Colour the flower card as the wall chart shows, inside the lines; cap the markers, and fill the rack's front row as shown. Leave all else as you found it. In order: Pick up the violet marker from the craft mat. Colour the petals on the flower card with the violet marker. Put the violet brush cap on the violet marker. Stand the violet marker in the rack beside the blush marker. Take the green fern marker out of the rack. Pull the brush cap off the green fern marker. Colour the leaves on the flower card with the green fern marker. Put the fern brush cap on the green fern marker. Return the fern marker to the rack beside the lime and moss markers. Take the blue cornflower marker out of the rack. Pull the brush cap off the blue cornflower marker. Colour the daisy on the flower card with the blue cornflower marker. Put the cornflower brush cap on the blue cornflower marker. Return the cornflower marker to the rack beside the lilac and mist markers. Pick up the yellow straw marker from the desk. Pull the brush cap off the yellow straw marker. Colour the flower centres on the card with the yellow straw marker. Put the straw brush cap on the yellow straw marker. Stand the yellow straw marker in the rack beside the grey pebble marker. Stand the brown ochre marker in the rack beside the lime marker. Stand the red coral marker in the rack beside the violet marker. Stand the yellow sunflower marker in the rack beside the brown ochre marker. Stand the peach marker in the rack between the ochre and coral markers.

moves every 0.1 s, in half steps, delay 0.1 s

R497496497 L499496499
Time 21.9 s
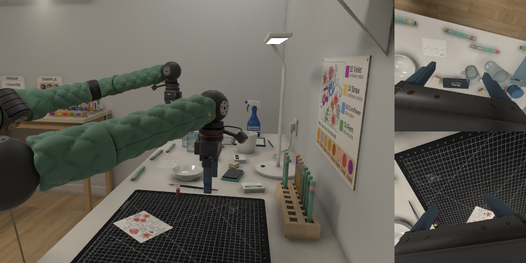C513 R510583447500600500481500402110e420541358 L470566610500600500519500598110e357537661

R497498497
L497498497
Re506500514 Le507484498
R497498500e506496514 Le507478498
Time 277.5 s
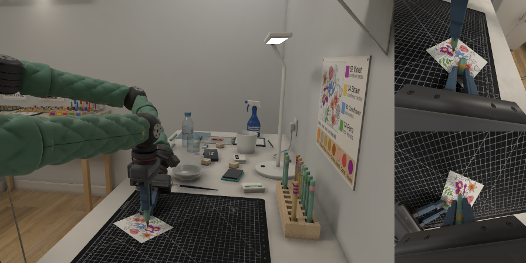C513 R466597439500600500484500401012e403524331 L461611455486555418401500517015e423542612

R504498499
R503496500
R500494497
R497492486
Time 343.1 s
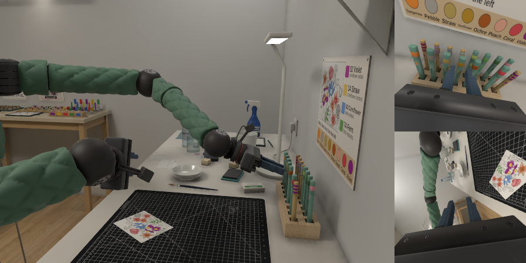C513 R457564426516534593494594466028e350558297 L563580471592535484484498401024e445519580

R453496393e417486462 L415464516485492516500
R453500390e417484465 L403470517476488524500
R454500392e420480467 L393476519469486532500
R456498393e425474472 L387482522468484536500
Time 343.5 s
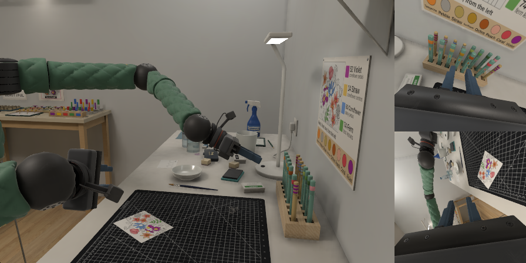C513 R448563405516534593495594466028e334554289 L546574474588545485491484402024e441515589

R459496405 L397484520471484533500
R465498419 L413486516475486529500
R473500438 L434492511481490523500
R484498462 L458492506486494514500
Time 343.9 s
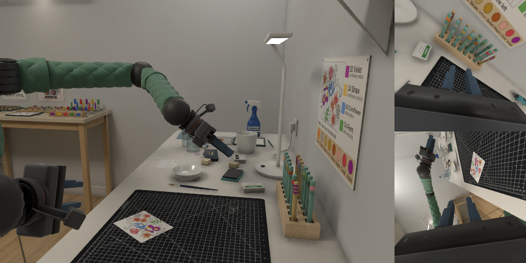C513 R440563384516534593495594467028e317547283 L525571477578561483508464407024e435514600

R491498483 L479496505493496507500
hold
R499496501
hold
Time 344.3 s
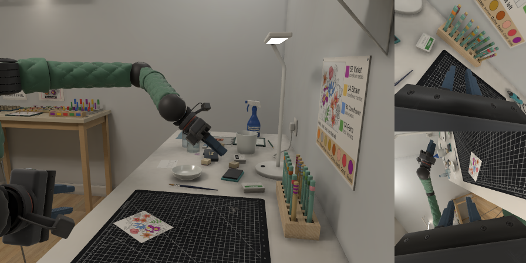C513 R439564381516534593495594466028e313545282 L521570477575563482512461409024e433514603

hold
B502506500
B504515500
B507525499
B510536499
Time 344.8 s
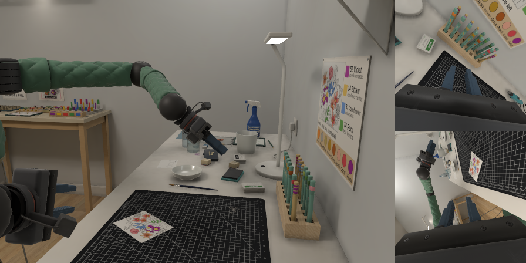C513 R440564383516534593495594467028e314545285 L522570479575563482511461409024e434514606

B513545499
B516552499
B517559499
B518563499
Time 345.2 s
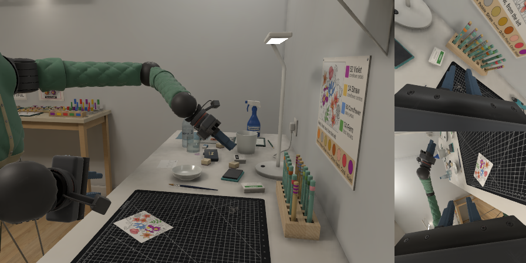C513 R448563400516534593494594466028e323545302 L531570497575563482511461409024e443514623

B519564499
B519564499
B517562499
B516559499
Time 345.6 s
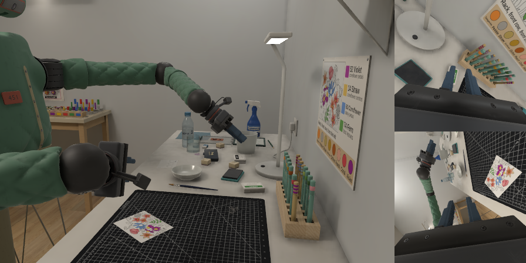C513 R461563425516534593494594466028e334545327 L545570521575563481511461409024e457514647

B515552499
B513545500
B511537500
B508527499
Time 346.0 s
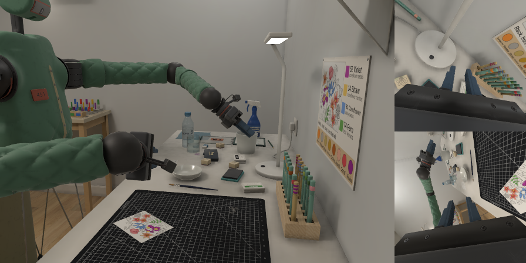C513 R473563448517534592494594466028e346545351 L556570544575563481511460409024e470514671

L497496497 B505516499
hold
hold
hold
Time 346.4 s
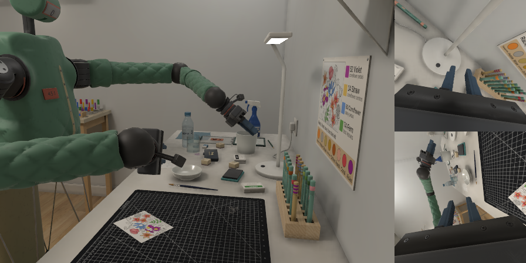C513 R475563453517534592494594466028e348545355 L559571549575563481510460409024e472514675

hold
hold
hold
hold
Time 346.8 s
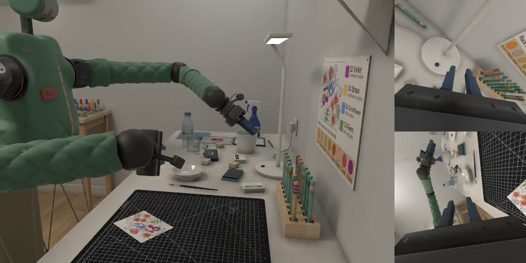C513 R475564452517534593494594467028e348545355 L559570548575563481510461409024e472514675

hold
L506502511496496504533
L516510527490492513500
L531520549483484523500
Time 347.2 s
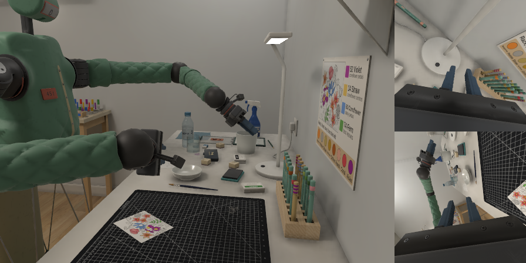C513 R475563452517534593494594467028e348545355 L560571548574564481512460409024e472514675

L542528566479478530500
L554536580475470537500
L559536585474466541500
L562540591474462544500e504516493
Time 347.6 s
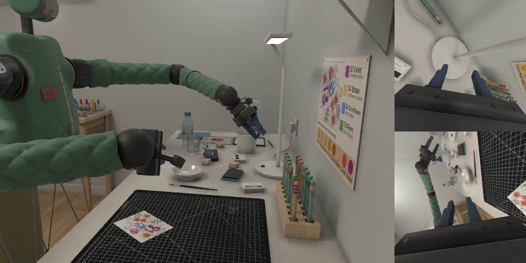C513 R475563452517534592494594466028e348545355 L569577561562576482535452419057e470517679

L560538588478460543500e510514484
Re513510504 L560538591481458543500e516520471
L561538592485458544500e522528460
L561536592488456544500e530522446
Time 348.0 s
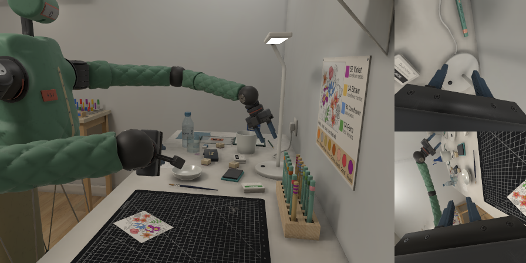C513 R475564452517534593494594467028e348546355 L582586580540590483571458444057e470520678

L557542588491456541500e534524436
L552538575494460535500
R499494501 L548536563496466530500
L536536543499478521500
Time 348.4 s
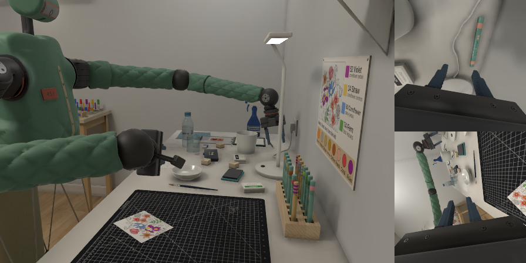C513 R475564452517534592494594466028e348545355 L595595599515597484594481473057e476524668

L526532525500488511500
L514524511501494504500
L507514504
L503504503
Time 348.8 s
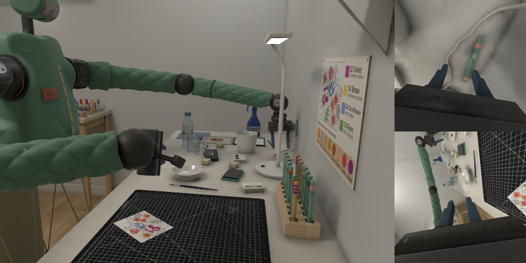C513 R475564452517534593494594466028e348545355 L602603605506599484598492485057e480528658

hold
hold
hold
hold
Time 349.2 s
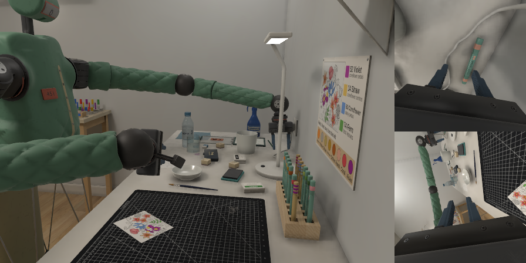C513 R475563452517534593494594467028e348545355 L602604605506599485598491485057e480529657

L500500500
L503502500500498500500
L508508500
L511512500
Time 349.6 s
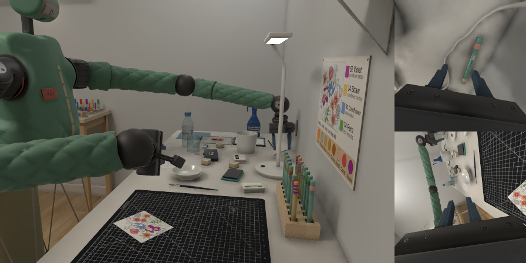C513 R475563452517534593494594466028e348545355 L603604605506599485599491485057e481529656

L511516500
L510516501
L507518501
L503518503
